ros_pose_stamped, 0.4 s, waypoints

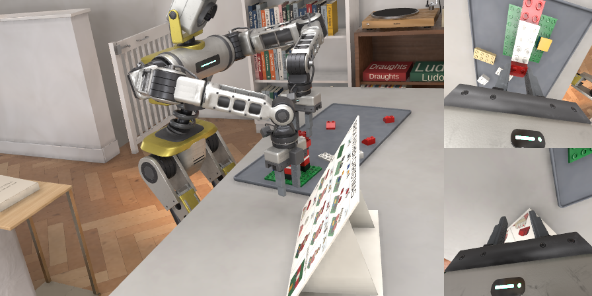R 543 -232 82, 0 0 -100, 14 99 0, 46. L 442 13 129, 0 0 -100, -100 -3 0, 30. Base. Camera 1234 -1235 717, -62 69 -38, 77 62 -13
right_pose: {position: {x: 0.5434, y: -0.2320, z: 0.0823}, orientation: {x: 0.069, y: 0.998, z: 0.002, w: 0.001}}
right_gripper: {position: 0.0464}
left_pose: {position: {x: 0.4417, y: 0.0133, z: 0.1292}, orientation: {x: 0.719, y: -0.695, z: 0.000, w: 0.000}}
left_gripper: {position: 0.0304}
base: {forward: 0.0000, left: 0.0000, turn_left: 0.000}

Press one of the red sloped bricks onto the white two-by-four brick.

left_pose: {position: {x: 0.4432, y: 0.0104, z: 0.1265}, orientation: {x: 0.720, y: -0.693, z: 0.002, w: 0.002}}
left_gripper: {position: 0.0204}
base: {forward: -0.0003, left: 0.0001, turn_left: 0.000}
